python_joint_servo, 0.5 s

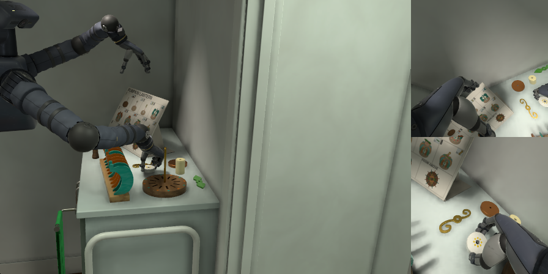R joints 54 58 -72 99 70 -41 25, 548 -215 977, -10 26 -96, 94 34 0, 45, tips 15 14 124, 24 75 125, 6 75 125, -9 40 59, -21 40 53. L joints 110 11 -75 86 -108 100 -109, 548 -27 1359, 0 0 -100, -100 0 0, 96, tips 15 12 123, 21 -106 124, 4 -106 125, -13 -107 122, -28 -104 102. Torso joints 828. Base. Camera -3 -1717 1592, 46 84 -28, 88 -46 5
right.servo_j([0.936, 1.011, -1.249, 1.730, 1.214, -0.708, 0.441])
right.gripper.move(0.045)
right.move_thumb(0.015, 0.014, 0.124)
right.move_index(0.024, 0.075, 0.125)
right.move_middle(0.006, 0.075, 0.125)
right.move_ring(-0.009, 0.040, 0.059)
right.move_little(-0.021, 0.040, 0.053)
left.servo_j([1.915, 0.196, -1.302, 1.496, -1.886, 1.748, -1.910])
left.gripper.move(0.096)
left.move_thumb(0.015, 0.012, 0.123)
left.move_index(0.021, -0.106, 0.124)
left.move_middle(0.004, -0.106, 0.125)
left.move_ring(-0.013, -0.107, 0.122)
left.move_little(-0.028, -0.104, 0.102)
torso.move(0.828)
base.move(0.000, 0.000, 0.000)

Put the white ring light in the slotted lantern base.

right.servo_j([1.110, 1.126, -1.173, 1.788, 1.475, -0.900, 0.288])
right.gripper.move(0.030)
right.move_thumb(0.016, 0.029, 0.122)
right.move_index(0.023, 0.066, 0.124)
right.move_middle(0.006, 0.069, 0.124)
right.move_ring(-0.010, 0.042, 0.057)
right.move_little(-0.021, 0.041, 0.052)
left.servo_j([1.915, 0.195, -1.302, 1.494, -1.886, 1.748, -1.911])
